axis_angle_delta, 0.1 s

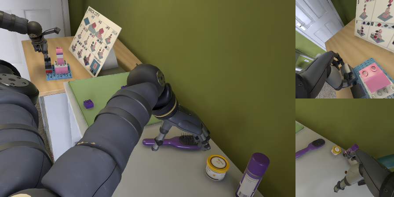R 370 -450 1051, 0 0 -100, 88 -48 0, 96, tips 15 -12 123, 21 106 124, 4 106 125, -13 107 122, -28 104 102. L 500 552 864, 10 -4 -99, -43 -90 0, 16, tips 17 -25 107, 17 -67 108, 6 -45 63, -10 -43 56, -22 -42 51. Base. Camera -37 -701 1492, 62 56 -56, 71 -70 9

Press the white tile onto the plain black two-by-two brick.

right position: 0.0 0.0 0.0
left position: 0.1 -0.1 -0.1; rotation: 0.02 0.02 -1.00 1.1; gripper: 0.1; thumb: -0.1 -0.2 -0.1; index: 0.1 0.4 -0.1; middle: 0.0 0.0 0.0; ring: 0.0 0.0 0.0; little: 0.0 0.0 0.0
base: 0.0 0.0 0.0
